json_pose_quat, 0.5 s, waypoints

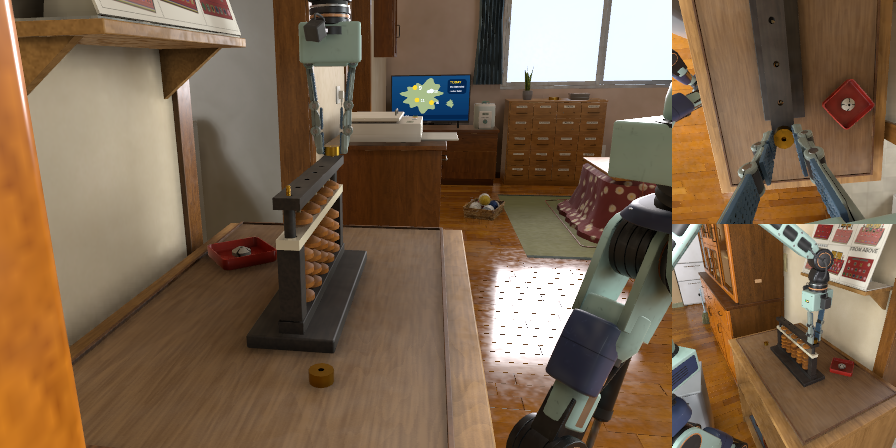R 363 -426 224, 1 1 -100, 84 -54 0, 25. Base. Camera 846 346 339, -51 -81 -27, -84 54 -2
{"arm": {"position": [0.363, -0.426, 0.224], "rotation": [0.002, -0.877, -0.480, -0.006], "gripper": 0.025}, "base": [0.000, 0.000, 0.000]}

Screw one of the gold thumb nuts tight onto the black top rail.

{"arm": {"rotation": [-0.001, -0.996, 0.086, -0.005], "gripper": 0.017}}
